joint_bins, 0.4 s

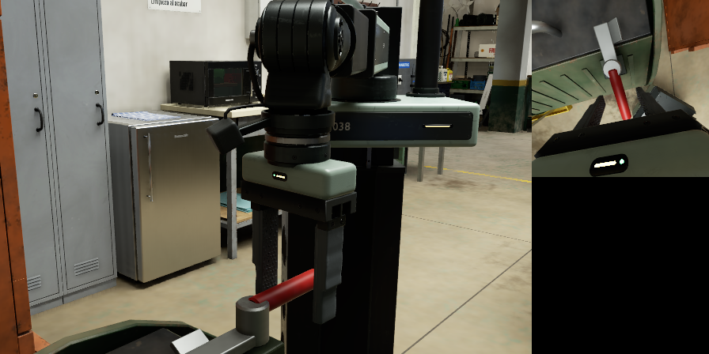R joints 18 177 0 -90 30, 712 -214 951, 0 0 -100, -74 -68 1, 68. Torso joints 707. Camera 1229 -270 1194, -97 5 -22, 5 100 0

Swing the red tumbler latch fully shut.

128 123 128 130 129 254 128
